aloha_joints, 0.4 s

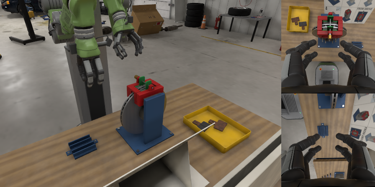R joints 3 32 70 14 111 158 108, 617 -231 349, 0 0 -100, 100 -1 0, 40, tips 18 -28 146, 18 28 147, -18 28 147, -18 -28 146. L joints -33 -13 85 67 108 140 -121, 520 -4 374, 53 0 -85, 0 -100 0, 60, tips 18 38 146, 18 -38 147, -18 -38 146, -18 38 147. Torso joints 723. Base. Camera 1199 -417 640, -71 49 -51, 57 82 0
[-0.584, -0.230, 1.475, 1.161, 1.881, 2.448, -2.117, 0.47, 0.018, 0.038, 0.146, 0.018, -0.038, 0.147, -0.018, -0.038, 0.146, -0.018, 0.038, 0.147, 0.061, 0.564, 1.228, 0.238, 1.944, 2.752, 1.891, 0.32, 0.018, -0.028, 0.146, 0.018, 0.028, 0.147, -0.018, 0.028, 0.147, -0.018, -0.028, 0.146, 0.723, 0.000, 0.000, 0.000]

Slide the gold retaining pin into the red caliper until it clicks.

done
